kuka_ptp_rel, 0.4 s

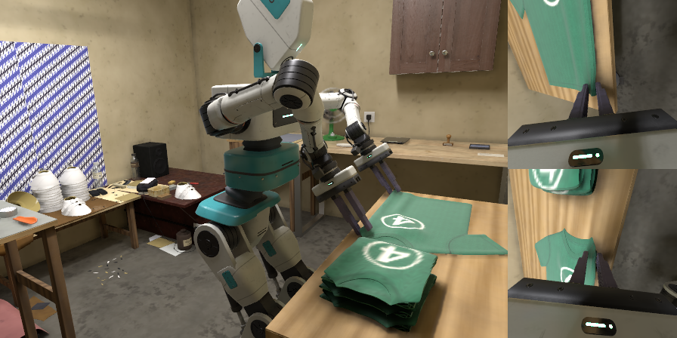R joints 109 19 -131 131 -135 69 37, 424 -96 803, 57 0 -82, -82 -1 -57, 22. L joints 95 76 -121 139 -147 62 -9, 423 285 805, 57 0 -82, -82 -1 -57, 18. Torso joints 293. Base. Camera 684 -1008 1212, -54 80 -24, 83 55 -4

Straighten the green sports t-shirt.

R: PTP_REL {A1 0.37, A2 0.06, A3 0.35, A4 0.64, A5 0.42, A6 0.40, A7 0.14}
L: PTP_REL {A1 0.33, A2 0.35, A3 0.17, A4 0.54, A5 0.68, A6 0.45, A7 -0.39}
L: GRIP(22.4)
